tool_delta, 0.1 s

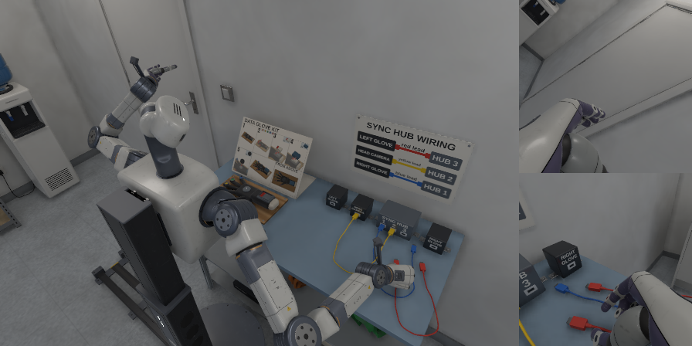R 404 1014 689, 20 75 63, 97 -4 -26, 14, tips 15 26 124, 15 68 126, 6 44 74, -10 40 66, -21 39 60. L -437 453 1343, 61 -3 79, 78 -18 -60, 96, tips 15 12 123, 21 -106 124, 4 -106 125, -13 -107 122, -28 -104 102. Base. Camera 1068, -6 62 79, 100 9 0

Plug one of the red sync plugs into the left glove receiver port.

R506502521500500500505t500496500i500503500m500499500r500500499l500500500 L500500500 B500500500
